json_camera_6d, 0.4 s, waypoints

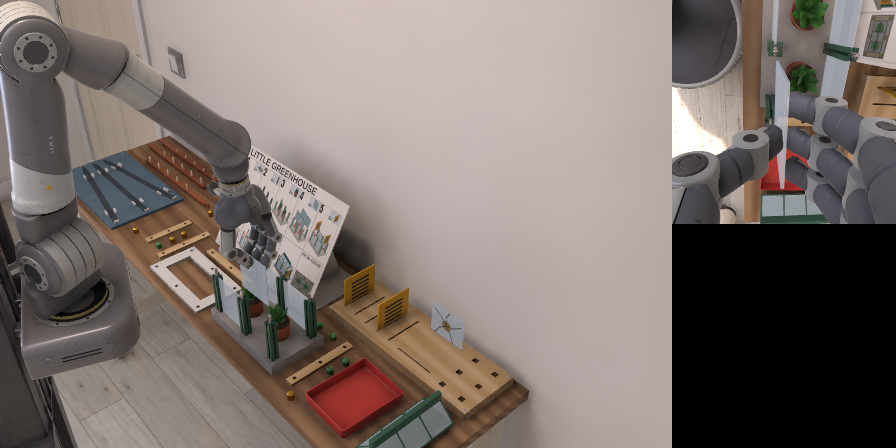R -180 68 1526, 10 79 61, 75 -46 47, 0, tips 0 -11 176, 30 10 178, 0 10 178, -30 10 178. Camera 2026, -2 -82 -57
{"arm": {"position": [-0.180, 0.068, 1.526], "rotation": [-0.655, -0.407, 0.637, 0.749, -0.462, 0.475], "gripper": 0.000, "thumb": [0.000, -0.011, 0.176], "index": [0.030, 0.010, 0.178], "middle": [0.000, 0.010, 0.178], "ring": [-0.030, 0.010, 0.178]}}

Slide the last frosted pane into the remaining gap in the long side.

{"arm": {"position": [-0.181, 0.097, 1.544], "rotation": [-0.639, -0.421, 0.644, 0.764, -0.450, 0.463], "gripper": 0.001, "thumb": [0.000, 0.002, 0.170], "index": [0.030, 0.004, 0.176], "middle": [0.000, 0.001, 0.175], "ring": [-0.030, 0.004, 0.175]}}
